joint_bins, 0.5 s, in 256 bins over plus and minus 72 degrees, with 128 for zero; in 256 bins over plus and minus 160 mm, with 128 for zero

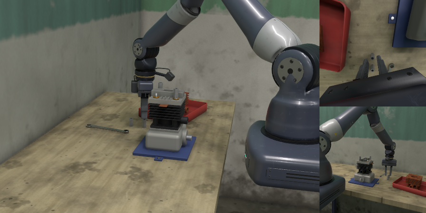R joints 30 57 73 0 50 -47, 518 -268 809, 1 0 -100, -28 96 0, 26. Torso joints 490. Base. Camera 203 1101 1238, 18 -94 -27, -98 -20 3

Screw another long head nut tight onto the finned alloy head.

128 129 128 128 128 87 60 128 128 128 128
